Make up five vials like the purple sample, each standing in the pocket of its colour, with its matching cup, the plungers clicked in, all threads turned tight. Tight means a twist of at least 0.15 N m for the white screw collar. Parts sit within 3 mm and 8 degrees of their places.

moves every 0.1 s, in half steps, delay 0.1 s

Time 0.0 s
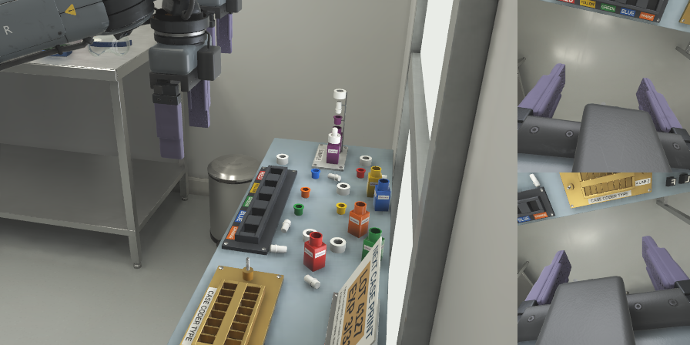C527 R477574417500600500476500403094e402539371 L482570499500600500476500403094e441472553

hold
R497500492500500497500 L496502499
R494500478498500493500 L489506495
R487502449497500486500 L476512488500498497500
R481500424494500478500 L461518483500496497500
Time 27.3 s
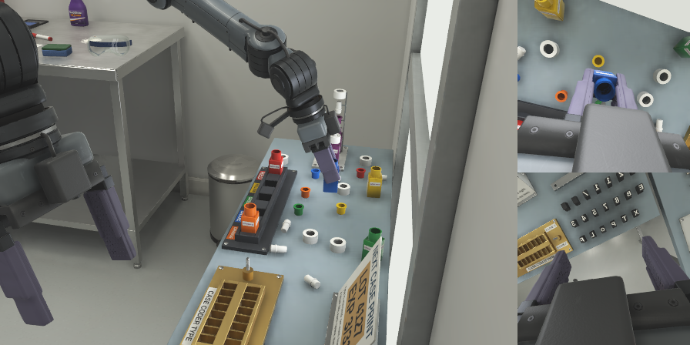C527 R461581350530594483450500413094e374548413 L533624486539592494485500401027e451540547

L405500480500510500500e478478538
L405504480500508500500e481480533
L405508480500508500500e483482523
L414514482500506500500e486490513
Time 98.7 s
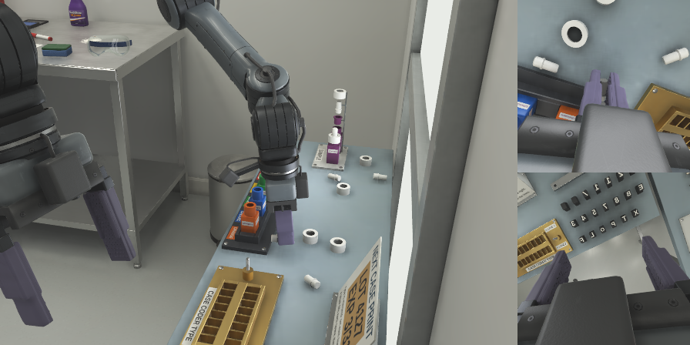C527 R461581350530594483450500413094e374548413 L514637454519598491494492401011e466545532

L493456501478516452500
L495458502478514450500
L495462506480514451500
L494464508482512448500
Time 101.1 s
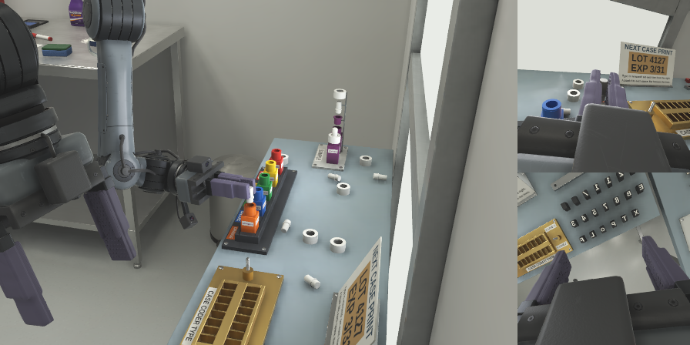C527 R461581350530594483450500413094e374549413 L498619465587489452452500412011e436550502

L503512499
L500510500
L500508500
L500506500499500502500
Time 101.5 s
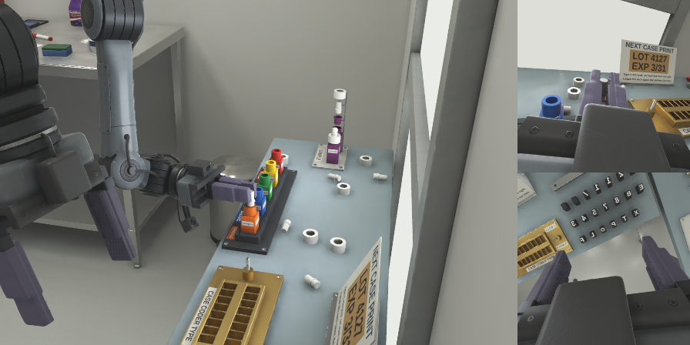C527 R461581350530594483450500413094e374548413 L499621465587489452452500412011e436550501

L500502500
hold
hold
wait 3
L502500501
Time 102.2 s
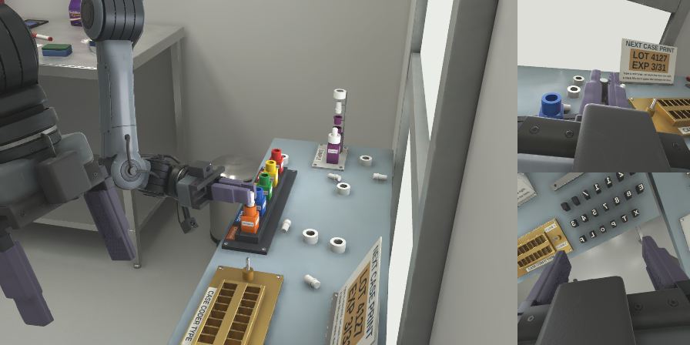C527 R461581350530594483450500413094e374548413 L499622465587489452452499412011e436550501

hold
hold
hold
L500512500502500501500
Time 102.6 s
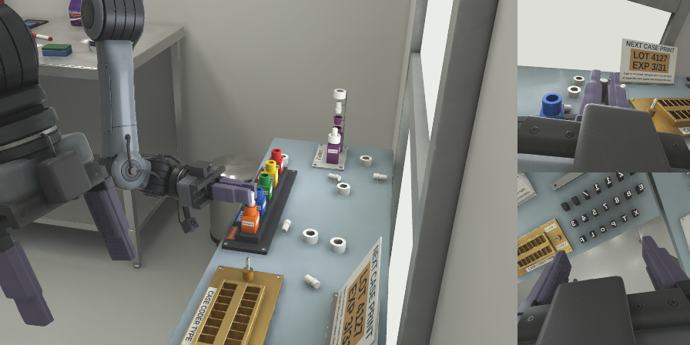C527 R461581350530594483450500413094e374548413 L499622465587489452452499412011e436550501

L499520502503500504500
L497520501502500505500
L498522504503500506500
L498524504
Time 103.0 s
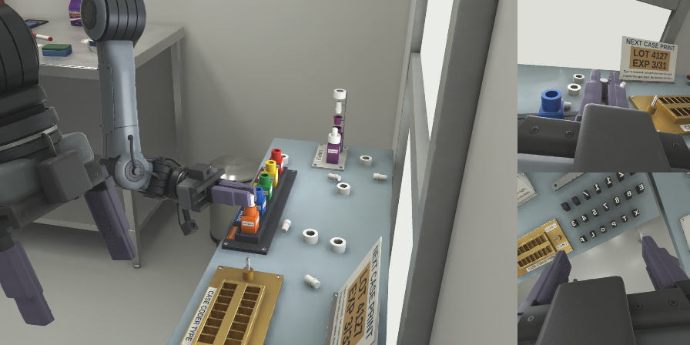C527 R461581350530594483450500413094e374548413 L499623465587489452451500413011e436550499

L498522504
L499512502502498505500
L501502503501500503500
L502494501501500503500
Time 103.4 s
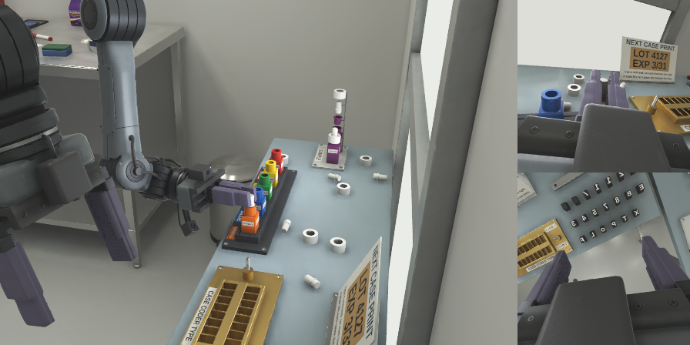C527 R461581350530594483450500413094e374548413 L499623465587489452452500412011e436550499

L502488501e493500519
L500490500e492498516
hold
hold
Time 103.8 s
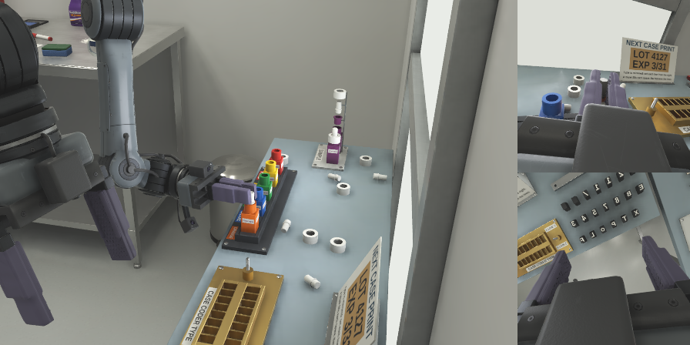C527 R461581350530594483450500413094e374549413 L499622465587490452452500412011e435550503

hold
L502506501
L502510501498500499510
L500506500
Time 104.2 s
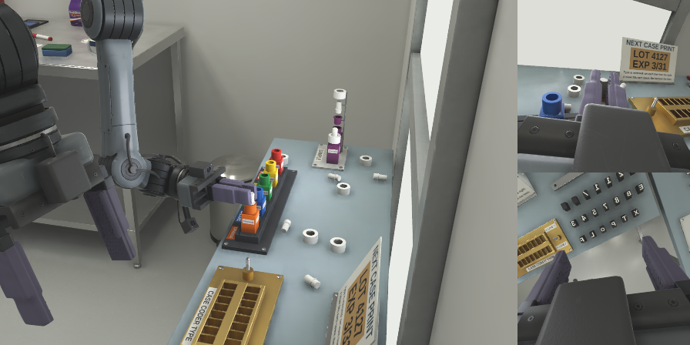C527 R461581350530594483450500413094e374548413 L499623465587489452452499412011e436550501

hold
L500502500
hold
hold
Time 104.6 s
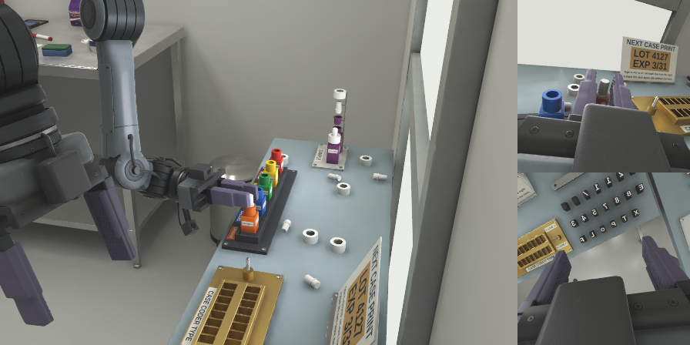C527 R461581350530594483450500413094e374548413 L499623465587489452452499412021e436550501

L500498500
L502486501e490500528
L504472500500500500503e483498563
L507468495494500511500e491494599
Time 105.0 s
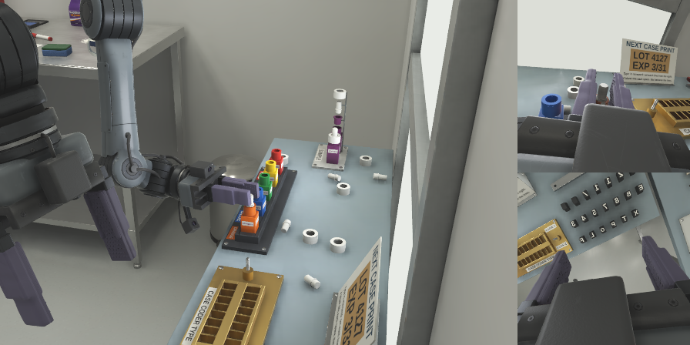C527 R461581350530594483450500413094e374548413 L499621465587489452452499412021e435550503

L509470487488502523500e504486617
L514476478481500537500e512480615
L522486466469498556500
L528492456462496568500
